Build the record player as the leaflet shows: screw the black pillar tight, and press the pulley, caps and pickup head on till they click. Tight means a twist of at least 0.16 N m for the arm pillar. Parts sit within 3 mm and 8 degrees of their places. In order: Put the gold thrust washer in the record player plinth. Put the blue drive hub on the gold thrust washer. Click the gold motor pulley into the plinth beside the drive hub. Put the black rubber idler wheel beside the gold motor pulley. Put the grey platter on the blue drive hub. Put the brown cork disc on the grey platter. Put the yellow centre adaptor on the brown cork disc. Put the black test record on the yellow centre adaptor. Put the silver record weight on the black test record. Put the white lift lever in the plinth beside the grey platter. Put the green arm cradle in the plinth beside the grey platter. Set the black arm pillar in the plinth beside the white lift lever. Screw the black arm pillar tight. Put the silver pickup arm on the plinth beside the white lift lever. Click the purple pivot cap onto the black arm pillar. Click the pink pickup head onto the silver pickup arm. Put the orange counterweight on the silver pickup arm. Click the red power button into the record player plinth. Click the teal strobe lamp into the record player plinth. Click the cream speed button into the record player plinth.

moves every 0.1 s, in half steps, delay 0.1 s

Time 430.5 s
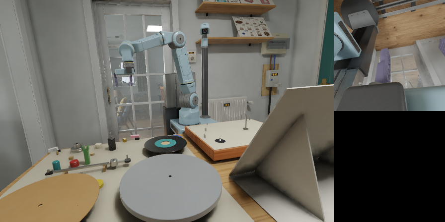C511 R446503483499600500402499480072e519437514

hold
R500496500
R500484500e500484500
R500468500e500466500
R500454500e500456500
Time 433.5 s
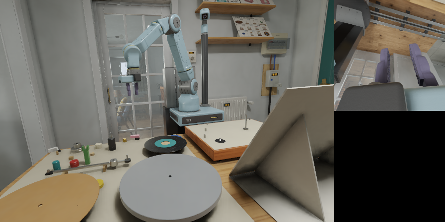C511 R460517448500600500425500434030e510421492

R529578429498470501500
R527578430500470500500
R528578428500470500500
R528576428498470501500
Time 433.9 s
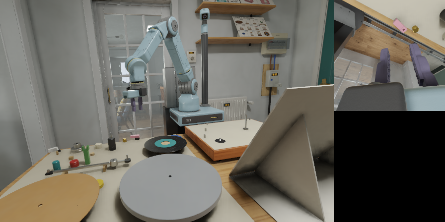C511 R467537430500600500444500417030e503432474

R528576432498470501500
R526576433500472500500
R522562443500476500500
R517546458498482501500
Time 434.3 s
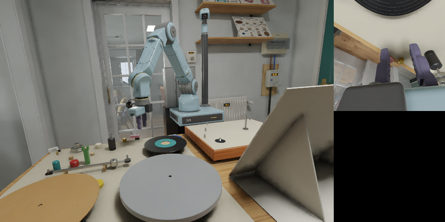C511 R473553415500600500463500407030e500444461

R509522479498490501500
hold
hold
R500500500
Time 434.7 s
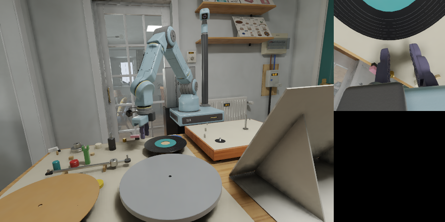C511 R474557411499600500470500405030e500447459

R499504498
R494522496
R491538493
R499530492
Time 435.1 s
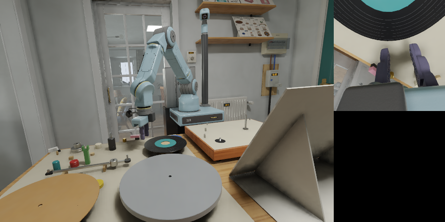C511 R474559411499600500470499405030e499448458

R511510495498500501500
R521500493
R527500491
R528500490
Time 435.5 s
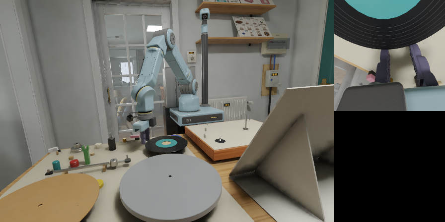C511 R476563409499600499470498405030e501450455

R527498491
R512498497
R496498502
hold
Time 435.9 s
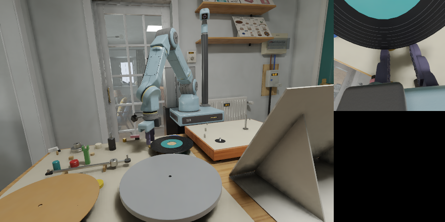C511 R480563408499600499470499405030e502450455

R496498502
hold
hold
R500478500
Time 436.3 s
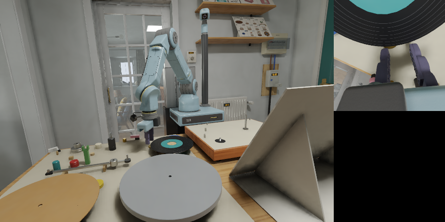C511 R479562408499600499470498405030e502450455

R501460502500502500507
R507466512500512500500
R510490520502524499500
R510522518502522499500
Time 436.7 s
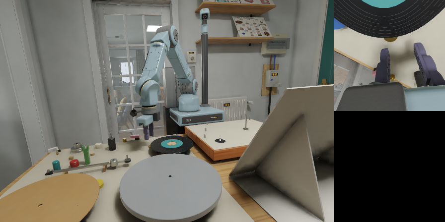C511 R480556410499600499464499407037e505445458

R505546511500512500500
R502538506
hold
R500500500
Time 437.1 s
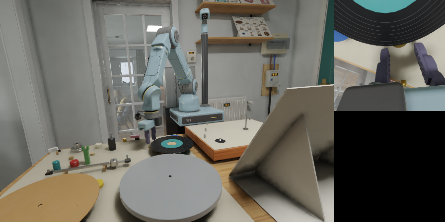C511 R481563412499600499456499410037e504448456

hold
hold
hold
R500508500
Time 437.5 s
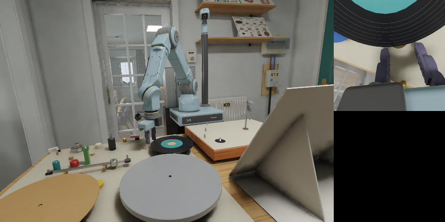C511 R481563412499600499456499410037e504448456

R500518500
R500522500
R500520500
R499516498e502510490
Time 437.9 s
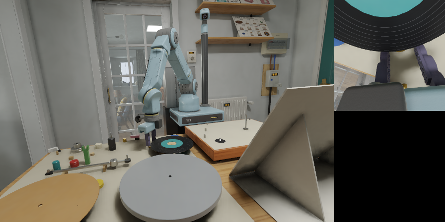C511 R481567412499600499456499410037e503451454

R497514497
hold
hold
R500500500500500500463
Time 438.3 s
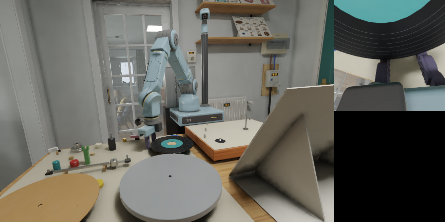C511 R481569411499600499456499410037e503452453

hold
hold
hold
hold
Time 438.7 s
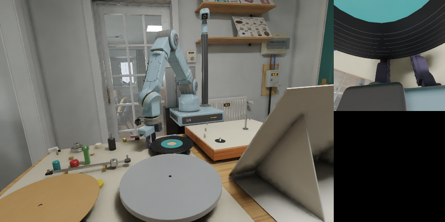C511 R481569411499600499456499410029e503452453

hold
R498496501
R496494502
R492496506
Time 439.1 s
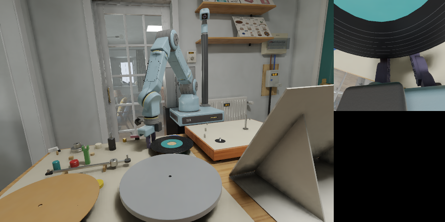C511 R481568412499600499456499410028e503452453

R487498510
R488492507
R495480504
R502456499
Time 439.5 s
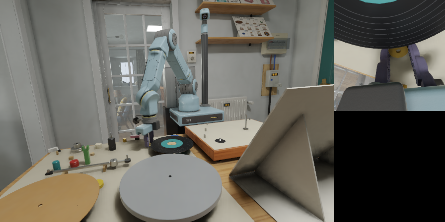C511 R478567413499600499456499410028e502451454

R506436500
R531438502500502500500
R561454507
R586470508500502500500
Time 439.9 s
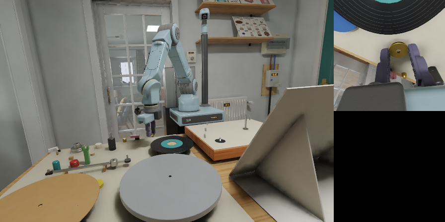C511 R485554414499600499456499410028e509441460

R595478510500504500500
R602480510
R600482511502504499500
R600482511
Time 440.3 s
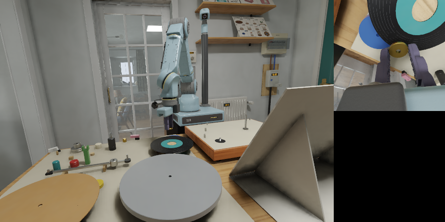C511 R507550416499600499453499412028e522435463

R603482509500502500500
R602482510500504500500e569482515
R603482509
R603482509500504500500
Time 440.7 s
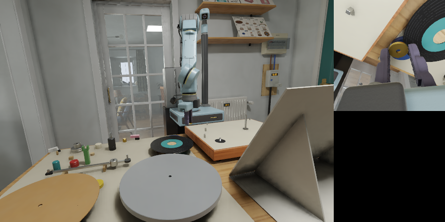C511 R529546418500600499451499413028e537430466

R600484511
R602482510500504500500
R599482509
R603482509502502499500
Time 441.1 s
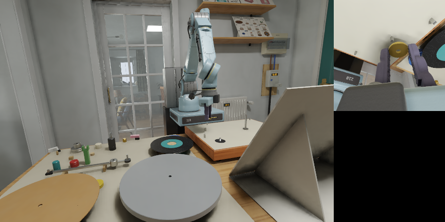C511 R548543420499600499449499414028e546428470

R604484511502502499500
R604484511499504498500
R602482510499504498500
R597482510500504500500
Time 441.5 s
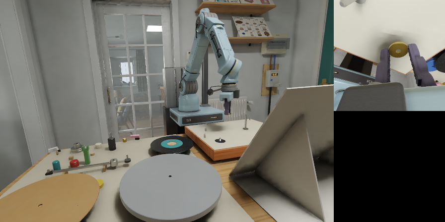C511 R574538422500600499446499416028e560427475

R590486508
R566502507
R536514503
R513514501
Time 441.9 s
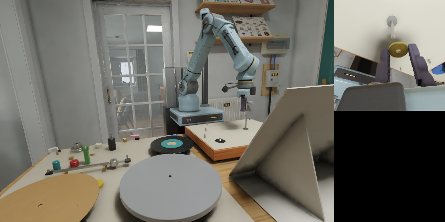C511 R588538424500600499446499416028e567429476

hold
hold
hold
R505506496500502500500
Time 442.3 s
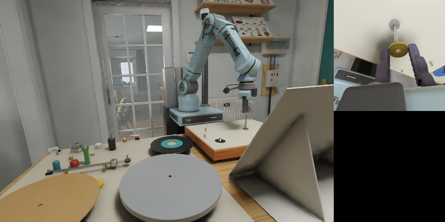C511 R589539424500600499446499416028e568429476

R508514494
R507518495
R502520499
R500528500
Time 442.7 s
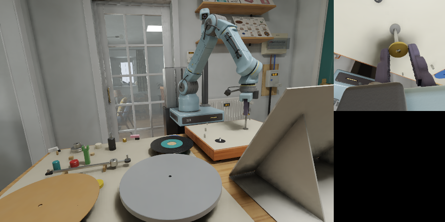C511 R590542423500600499445499417028e569431473

R499538498
R499546498
R499550498
R499548498e518526475
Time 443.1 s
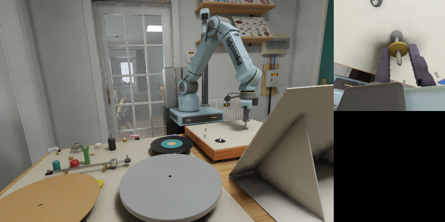C511 R590552423500600499445499417028e572436468

R499540498e516522480
R499528498
R499514498
R499504498
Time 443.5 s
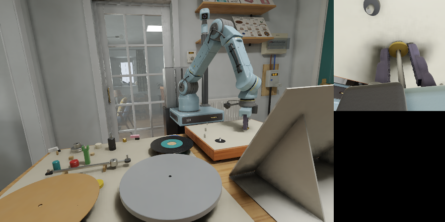C511 R590558423500600499445500417028e574440465

hold
hold
R500500500
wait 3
R499500498500500500510
R500500500500500500509
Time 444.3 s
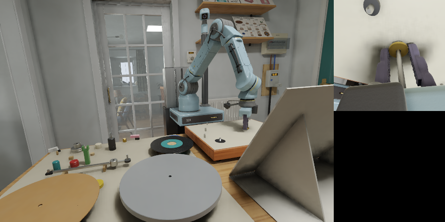C511 R590558423500600499445499417029e574440465

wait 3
R500502500
hold
R501502502
hold
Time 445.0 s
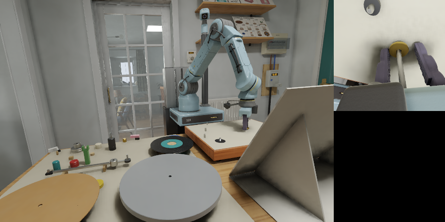C511 R590558423500600499445499417037e574440465

hold
R500482500
R500460500
R500440500
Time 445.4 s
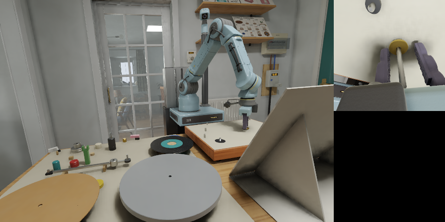C511 R590554423500600499445499417037e573437467

R503432501
R503428501
R496432502500500500535
R480452500500510500500
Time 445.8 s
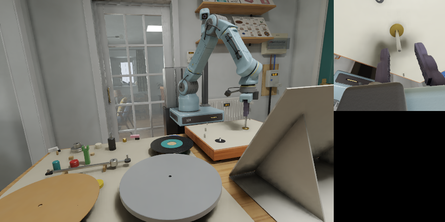C511 R590539424500600499445499417040e569430476

R464476497500522500500
R451500497500532500500
R445514497500536500500
R441518499500538500500
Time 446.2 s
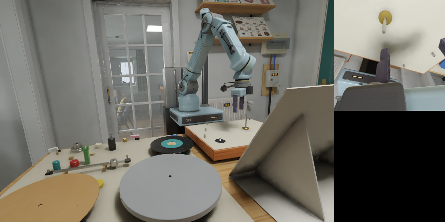C511 R582536423500600499431499428072e566427478

R441518499500536500500
R440518497500536500500
R440520497500538500500
R440520497500538500500
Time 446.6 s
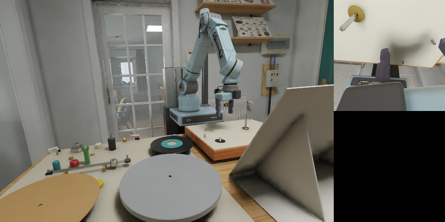C511 R567541423500600499411500454072e562428474

R441518499500538500500
R441518499500538500500
R439518499500538500500
R438518497500538500500
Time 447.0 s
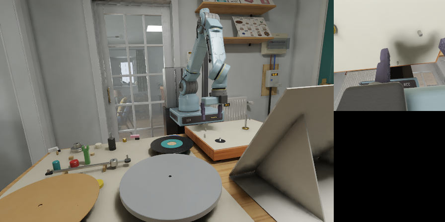C511 R554545422500600499402500481072e558429471

R438518497500538500500
R441520499500536500500
R441518499500536500500
R440518497500538500500e486514478
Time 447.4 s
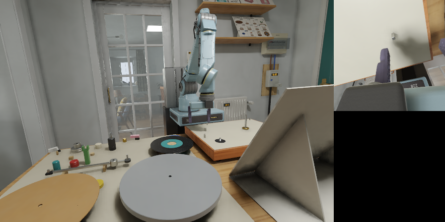C511 R541549422500600499400501509072e553432466

R441518499500538500500
R443520498500536500500
R440520497500536500500
R440522497500538500500
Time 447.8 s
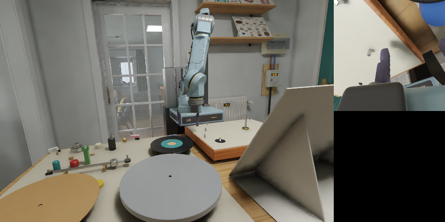C511 R528554421501600499407501537072e548435461

R441528499500538500500
R450536499500530500500
R464538497500522500500
R482524499500512500500
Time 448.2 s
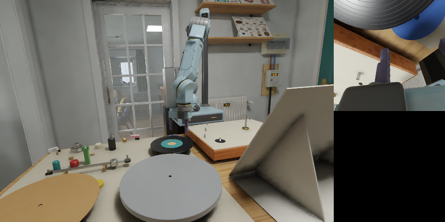C511 R517561421501600499418501557072e542441455

hold
hold
hold
R499510503
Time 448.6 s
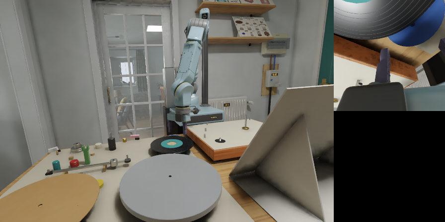C511 R517562421500600499419501559072e541441454

R498520505
R497532503
R500534500
R498526496
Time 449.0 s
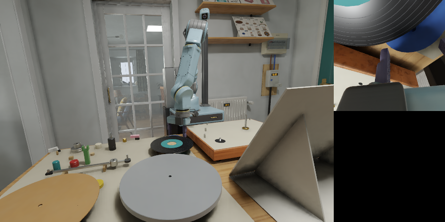C511 R516568421500600499419501559072e539445451

R495510493
R492502492
R494502492
hold
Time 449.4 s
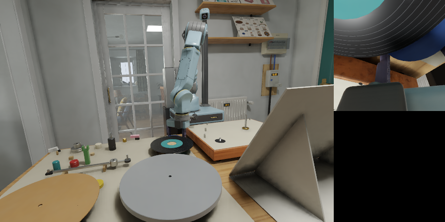C511 R515569420500600499419501559072e538446449

hold
hold
R500500500500500500490
R500500500500500500494
hold
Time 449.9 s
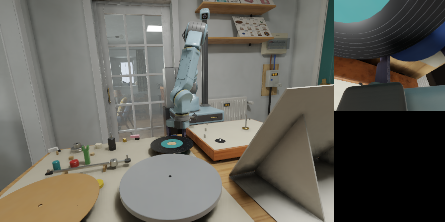C511 R515569420500600499419501559071e538447449

R500500500500500500492
hold
R500500500500500500504
hold
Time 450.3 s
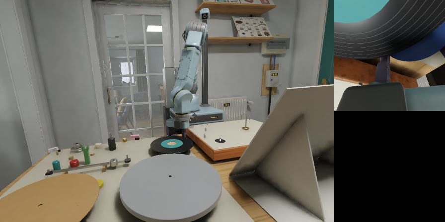C511 R515569420500600499419501559067e538447449

hold
hold
hold
R500500500500500500510
hold
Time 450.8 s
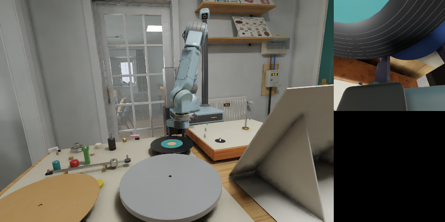C511 R515569420500600499419501559067e538447449

hold
R501500502500492500500
R502500506500480500500
R501500508500476500500
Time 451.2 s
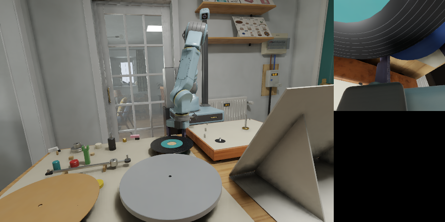C511 R515569420500600499417501555072e537446449

R500500506500476500500
R500500500500484500500
R498500494500494500500
R498500494
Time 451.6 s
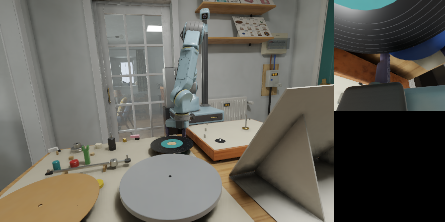C511 R515569421500600499410501543072e536446450

hold
R499500498
R500500500500500500495
hold
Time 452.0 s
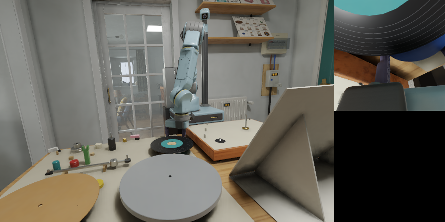C511 R515569420500600499410501543072e536446450

R500500500500500500492
hold
hold
R500500500500500500504
hold
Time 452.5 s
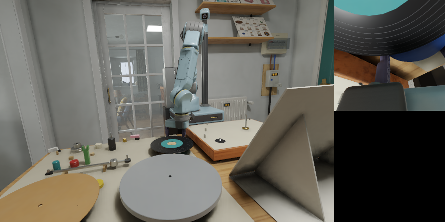C511 R515569420500600499410501543071e536446450

hold
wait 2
R501498502
R502496504
R504496505
